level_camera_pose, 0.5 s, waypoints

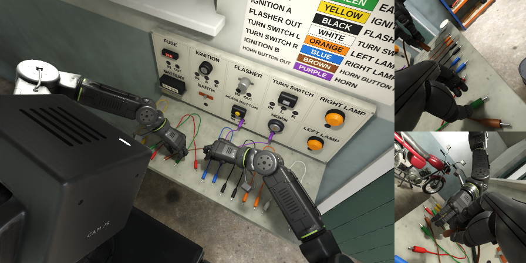R 34 733 374, -40 86 30, -80 -49 34, 3, tips 10 30 105, 20 43 106, 5 48 106, -8 36 47, -18 35 42. L -82 809 425, 0 100 0, -89 0 46, 22, tips 12 -22 105, 20 -56 106, 5 -56 105, -8 -34 56, -18 -33 50. Base. Camera 868, -1 84 54, 100 1 0
R509683343460586530420451534003t500500500i500500500m500500500r500500500l500500500 L480702356500600500411500546022t500500500i500500500m500500500r500500500l500500500 B500500500

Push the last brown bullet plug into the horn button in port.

R512682342460587530420451534000t504513496i498493497m500492496l501499501 L473701358500600500445500584022t500501500
